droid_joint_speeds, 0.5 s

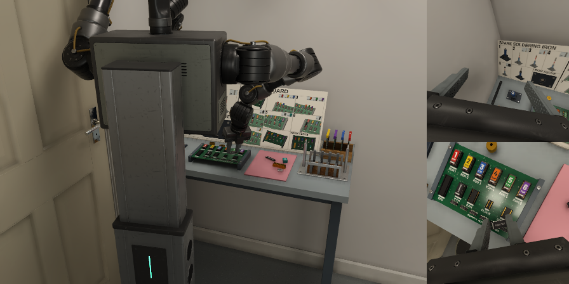R joints 82 29 -122 114 -40 -36 -47, 471 -150 75, 32 21 -92, 49 -87 -3, 30. L joints 145 -2 -125 121 -73 -4 -166, 552 140 499, 74 31 -60, 5 -91 -41, 110. Torso joints 840. Base. Camera -1029 -364 749, 90 18 -39, 19 -98 -1

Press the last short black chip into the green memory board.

[0.05, -0.28, -0.08, -0.58, 0.28, 0.89, -1.43, 1.00, 0.00, 0.00, 0.00, 0.00, 0.00, 0.00, 0.01, 0.00, 0.001, 0.000, 0.000, 0.000]
